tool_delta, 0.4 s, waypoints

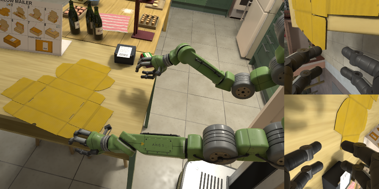R 52 649 837, -74 64 21, -64 -76 6, 29, tips 18 -23 146, 18 23 147, -18 23 147, -18 -22 146. L -206 755 459, -83 48 27, 46 88 -15, 30, tips 18 23 147, 18 -23 146, -18 -23 146, -18 23 146. Base. Camera 1538, 6 70 71, 100 -9 0

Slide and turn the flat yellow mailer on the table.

R500500500500500500501t500500500i500500500m500500499r500499500 L501482530500500500489t500492500i500506500m500506500r500494500 B500500500
